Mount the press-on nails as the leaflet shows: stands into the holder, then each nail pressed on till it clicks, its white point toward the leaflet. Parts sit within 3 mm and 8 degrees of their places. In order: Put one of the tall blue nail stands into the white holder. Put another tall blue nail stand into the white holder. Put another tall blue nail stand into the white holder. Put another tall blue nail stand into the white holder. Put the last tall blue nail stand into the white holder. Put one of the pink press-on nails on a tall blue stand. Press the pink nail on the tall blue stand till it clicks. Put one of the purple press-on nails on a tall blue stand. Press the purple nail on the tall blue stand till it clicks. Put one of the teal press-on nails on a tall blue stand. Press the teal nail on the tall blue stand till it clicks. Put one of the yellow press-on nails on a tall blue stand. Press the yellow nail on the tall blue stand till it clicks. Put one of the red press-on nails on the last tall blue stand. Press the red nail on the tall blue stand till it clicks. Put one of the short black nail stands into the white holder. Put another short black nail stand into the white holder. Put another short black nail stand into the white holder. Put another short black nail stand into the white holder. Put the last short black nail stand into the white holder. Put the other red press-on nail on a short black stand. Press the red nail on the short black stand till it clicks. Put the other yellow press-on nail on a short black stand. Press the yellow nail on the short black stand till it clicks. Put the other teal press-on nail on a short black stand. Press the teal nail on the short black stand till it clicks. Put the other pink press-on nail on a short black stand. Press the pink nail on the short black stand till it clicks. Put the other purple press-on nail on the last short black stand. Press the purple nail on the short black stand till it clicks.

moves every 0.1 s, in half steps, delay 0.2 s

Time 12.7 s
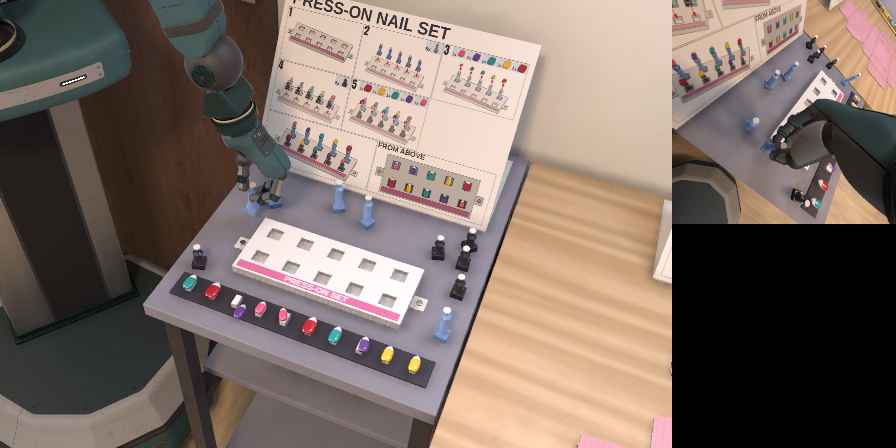C546 R473689454466593515587537468007t515536625i524559626m506557626e426551463

R528508471498498499500
R513510484
R503508493
hold
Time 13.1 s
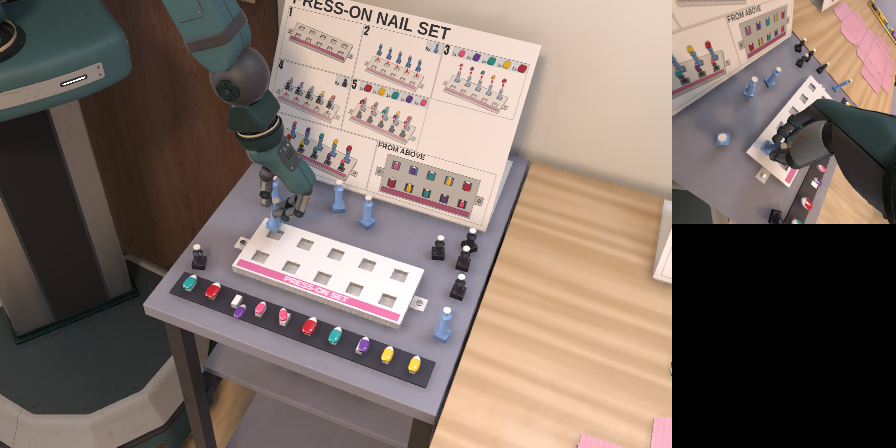C546 R481690446466593513588536468007t515536625i524559626m506557626e429554459

hold
R499500502
hold
R500500500498500499500
R497500500498498493500
R493500502496498489500
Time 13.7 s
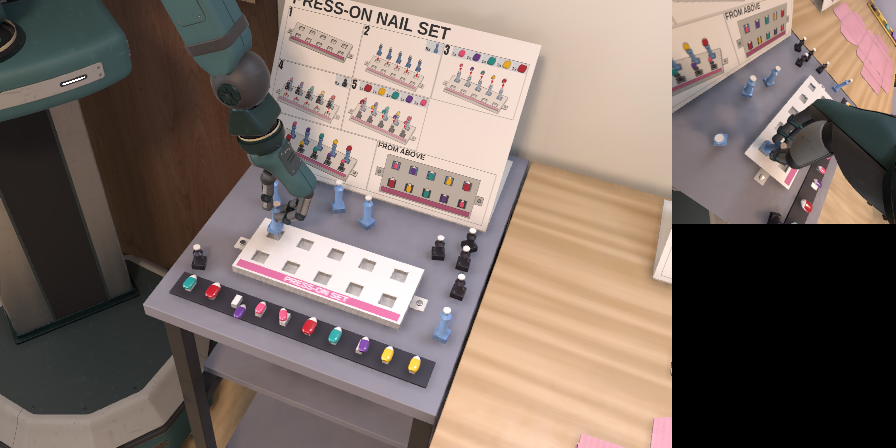C546 R482690446467593513588536468007t515536625i524559626m506557626e429555459

R492500501494498488500
R493502502496498489500
R496506502498500493500
R498510499
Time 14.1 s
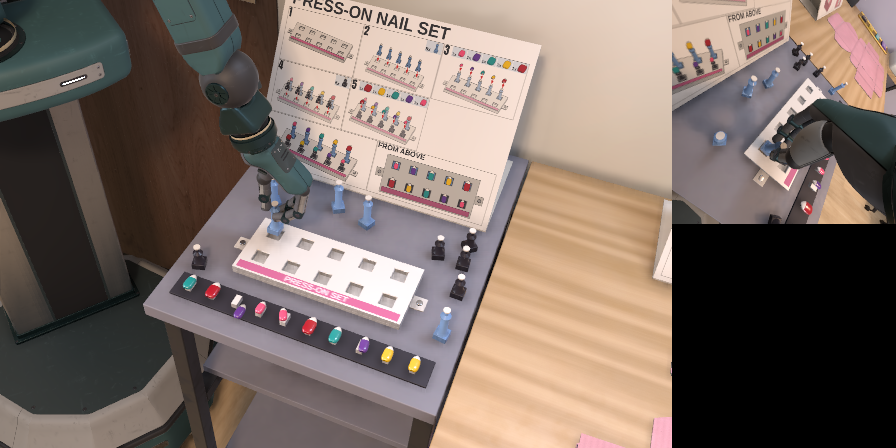C546 R481691446473596510590529468007t515536625i524559626m506557626e428554459

R498512499
R500514500
R500510500
R500506500
